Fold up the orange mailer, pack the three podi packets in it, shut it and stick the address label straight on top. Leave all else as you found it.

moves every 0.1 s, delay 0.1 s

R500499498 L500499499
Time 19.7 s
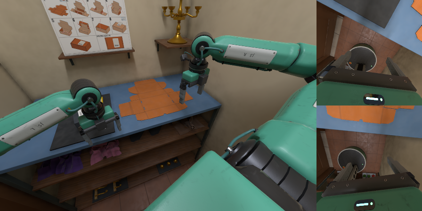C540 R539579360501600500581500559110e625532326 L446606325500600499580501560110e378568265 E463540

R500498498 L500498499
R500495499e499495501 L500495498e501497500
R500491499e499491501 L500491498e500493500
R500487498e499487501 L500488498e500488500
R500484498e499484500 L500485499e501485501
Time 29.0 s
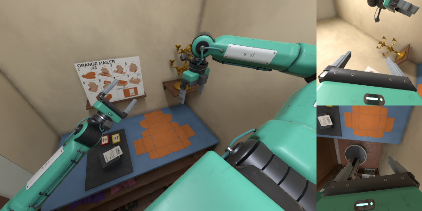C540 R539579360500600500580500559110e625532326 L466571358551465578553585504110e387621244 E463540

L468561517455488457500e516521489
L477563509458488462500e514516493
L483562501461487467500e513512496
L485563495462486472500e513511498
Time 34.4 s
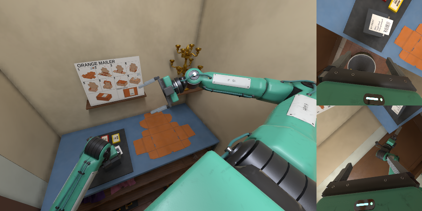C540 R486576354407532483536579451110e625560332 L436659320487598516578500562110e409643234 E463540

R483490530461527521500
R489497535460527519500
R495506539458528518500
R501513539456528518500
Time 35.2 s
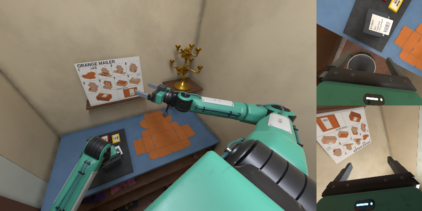C540 R482579383414495551452472417110e620587333 L436659320487598516578500562110e409643234 E463540

R515486516451521534500e482528505
R516490511452519535500e480528505
R516500508453519535500e478529505
R516516508454521533500e474531504
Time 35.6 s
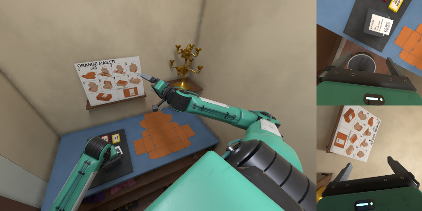C540 R489575390435503576465410474110e613598334 L436659320487598516578500562110e409643234 E463540

R517537512452523530500e472536500
R517559515451525526500e471541494
R516575514452527521500e470542490
R514582507455527516500e471541487
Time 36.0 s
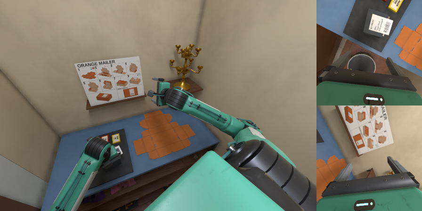C540 R496594395456536582510411544110e603612334 L436659320487598516578500562110e409643234 E463540

R512580497459526513500e472538485
R510576487462524510500
R507568480465522507500
R506560476468521505500
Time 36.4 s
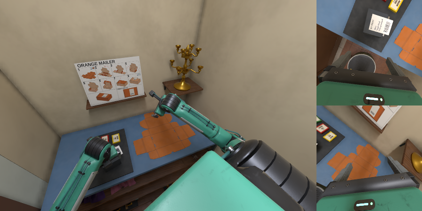C540 R501628393473573563546452575110e592628327 L436659320487598516578500562110e409643234 E463540

R504552473471519503500
R502545472475517502500
R501537473478514501500
R501530475481512500500
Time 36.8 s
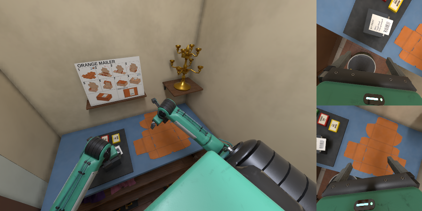C540 R503649383483592536568485572110e584638320 L436659320487598516578500562110e409643234 E463540

R501523478485509499500
R500516482489507499500
R500510487492505499500
R500506492
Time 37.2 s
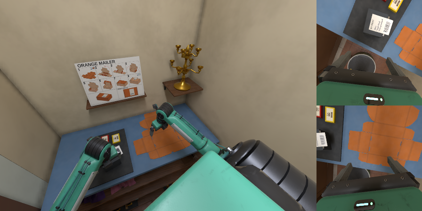C540 R503658375487597518577499564110e579643315 L436659320487598516578500562110e409643234 E463540

R500502496498501500500
hold
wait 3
R499498498
R499497498
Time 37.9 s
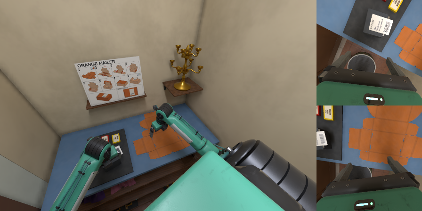C540 R503660373487598515578501563110e578644315 L436659320487598516578500562110e409643234 E463540

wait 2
R500499498
hold
B503498497
B511491486
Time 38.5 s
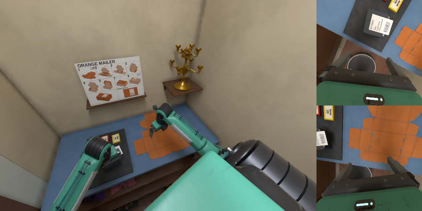C540 R503659373487598515578501563110e578644315 L436659320487598516578500562110e409643234 E463540

B523482471
B534472457
B541465447
B544461442
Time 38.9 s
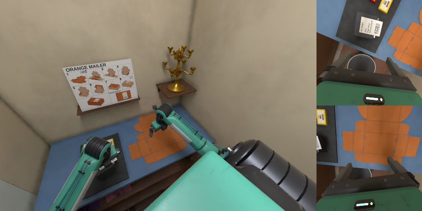C539 R503659375487598516578500563110e578644318 L436659322488598516578499562110e410643237 E463540

B545461441
B542464445
B536470453
B525479467
